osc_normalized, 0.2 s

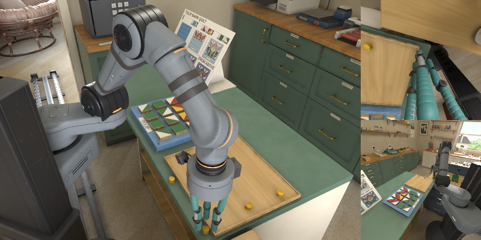R 18 -471 43, 1 0 -100, -96 -28 0, 28. Base. Camera -411 -568 671, 76 29 -58, 36 -93 0

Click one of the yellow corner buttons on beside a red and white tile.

[-0.026, 0.038, -0.033, 0.000, 0.000, 0.000, 0.56, 0.000, 0.000, 0.000]
